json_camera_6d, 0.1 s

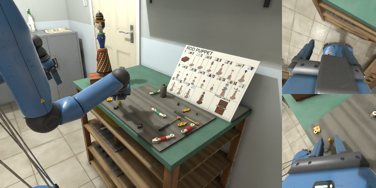R -111 14 979, -13 36 92, 98 -9 17, 38. L -487 -80 1066, 16 78 61, 77 29 -57, 94. Base. Camera 520, 0 -89 -45
{"right": {"position": [-0.111, 0.014, 0.979], "rotation": [-0.140, -0.929, 0.343, 0.982, -0.086, 0.170], "gripper": 0.038}, "left": {"position": [-0.487, -0.080, 1.066], "rotation": [0.614, -0.561, 0.555, 0.773, 0.285, -0.567], "gripper": 0.094}, "base": [0.000, 0.000, 0.000]}

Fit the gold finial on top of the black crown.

{"right": {"position": [-0.111, 0.017, 0.982], "rotation": [-0.140, -0.929, 0.343, 0.982, -0.086, 0.170], "gripper": 0.038}, "left": {"position": [-0.487, -0.080, 1.066], "rotation": [0.614, -0.561, 0.555, 0.773, 0.285, -0.567], "gripper": 0.094}, "base": [0.000, 0.000, 0.000]}
